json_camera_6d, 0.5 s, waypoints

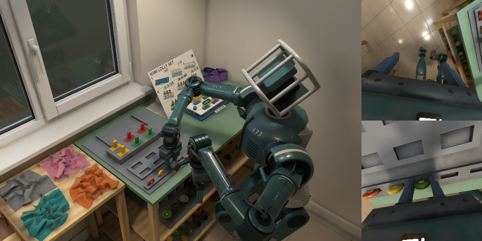R -47 214 1547, 0 80 60, 66 -45 61, 40. L 61 243 1154, -1 80 60, -7 -60 80, 110. Base. Camera 1136, 0 -80 -60
{"right": {"position": [-0.047, 0.214, 1.547], "rotation": [-0.755, -0.391, 0.526, 0.655, -0.450, 0.607], "gripper": 0.040}, "left": {"position": [0.061, 0.243, 1.154], "rotation": [-0.997, 0.041, -0.062, -0.074, -0.599, 0.797], "gripper": 0.110}, "base": [0.000, 0.000, 0.000]}

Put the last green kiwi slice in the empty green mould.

{"right": {"position": [-0.033, 0.162, 1.550], "rotation": [-0.755, -0.392, 0.526, 0.656, -0.448, 0.608], "gripper": 0.040}, "left": {"position": [0.061, 0.243, 1.154], "rotation": [-0.997, 0.041, -0.063, -0.074, -0.599, 0.797], "gripper": 0.110}, "base": [0.000, 0.000, 0.000]}
